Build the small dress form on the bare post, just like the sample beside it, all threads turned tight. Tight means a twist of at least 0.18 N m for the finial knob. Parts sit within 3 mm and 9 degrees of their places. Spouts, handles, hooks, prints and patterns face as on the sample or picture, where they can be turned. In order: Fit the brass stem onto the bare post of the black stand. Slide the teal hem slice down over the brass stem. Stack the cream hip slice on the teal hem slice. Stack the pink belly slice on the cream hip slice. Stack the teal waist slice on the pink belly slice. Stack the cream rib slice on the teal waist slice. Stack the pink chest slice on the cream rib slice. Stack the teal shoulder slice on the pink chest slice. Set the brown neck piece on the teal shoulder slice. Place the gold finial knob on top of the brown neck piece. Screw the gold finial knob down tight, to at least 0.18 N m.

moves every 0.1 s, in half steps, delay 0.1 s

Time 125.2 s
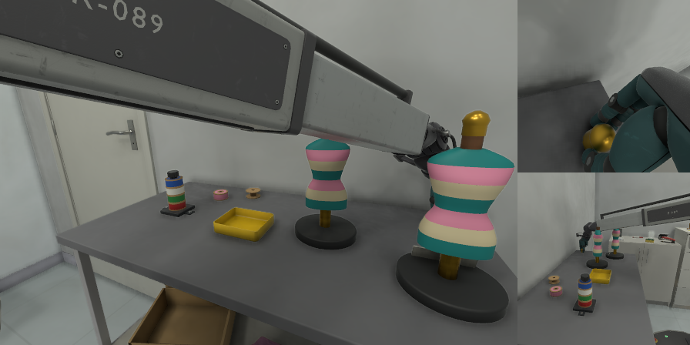C514 R618569389500600500599500513022t515524622i524562623m506561623r491531578l482532570e571512368

Rt501516495i499493498m500496497r500499496l501499497
Rt502524492i498490497m500492495l502499496
Rm500489495r500499496
Rt501514496i499494499m500492497r500499496l502500496
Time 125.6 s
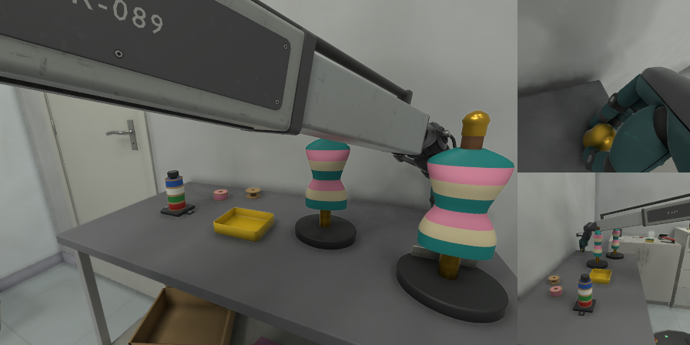C514 R618569389500600500599500513018t515528621i523560622m506561623r491531575l482531567e571512368

Rr500499496l501499496
Rr500499496l501499496
Rr500499496l501500496
R500498500r500499496l501500496
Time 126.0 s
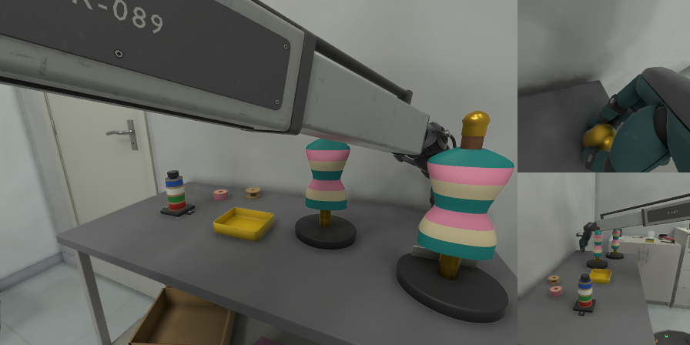C514 R618569389500600500599500513018t515527622i524560622m507561623r492529571l483530562e571512368

Rr500499496
Rr500499496l500500498
Rr500500496l500500498
hold
R499488503
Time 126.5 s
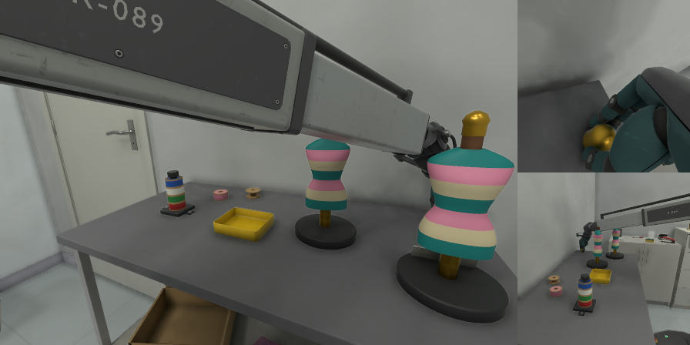C514 R618569389500600500599500513018t515527622i524560622m507561623r492528566l483530557e571512368

R498468501r500500497
R492450498500494500500
R479442492498486501500
R466440488498476501500t501517495i499494498m499491496
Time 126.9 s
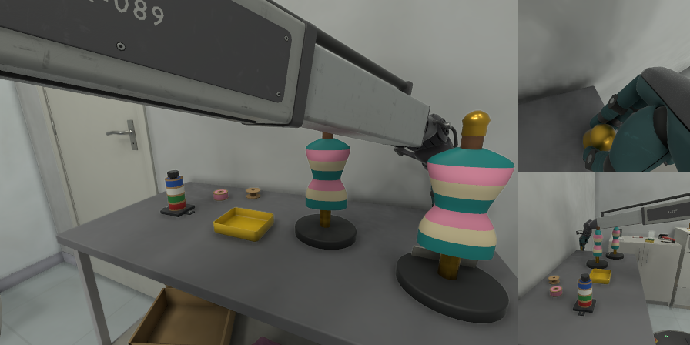C514 R616561389500600500599500516018t515527622i524560622m507561623r492528564l483530556e569504366

R456446487500468500500t502519494i499493498m499490496
R452448488500464500500t502521493i498491498m499489495
R450448489500462500500
R450446491500462500500
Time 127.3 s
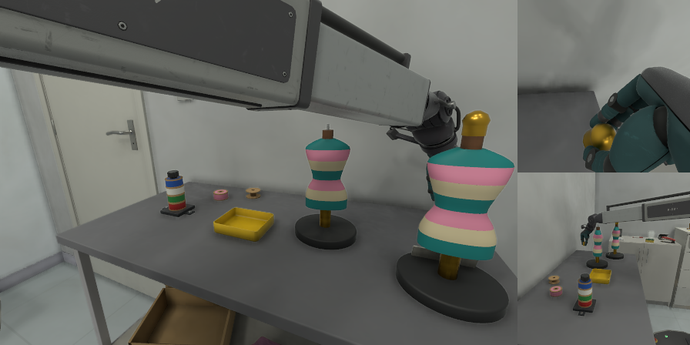C514 R607550386500600499592500538017t515528622i523560622m506561623r492528564l483530556e562494358

R451440493500462500500
R452436495499464503500
R452432495499464503500
R453430497501464502500
